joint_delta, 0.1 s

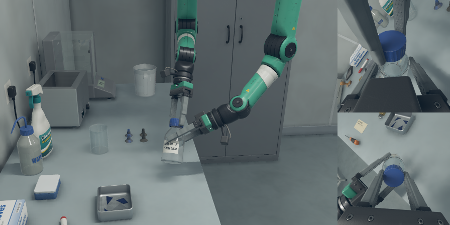R joints -37 -16 100 -8 -47 -122, 274 -21 172, 54 28 -79, -17 -89 -43, 46. L joints -18 -4 54 -71 26 12, 307 -5 123, 61 -63 -48, -75 -27 -60, 69. Torso joints 627. Base. Camera 1210 727 718, -71 -59 -39, -64 76 1

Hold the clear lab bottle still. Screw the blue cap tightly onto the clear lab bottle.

R500503493499505871491 L498498505504498496490 B500500500
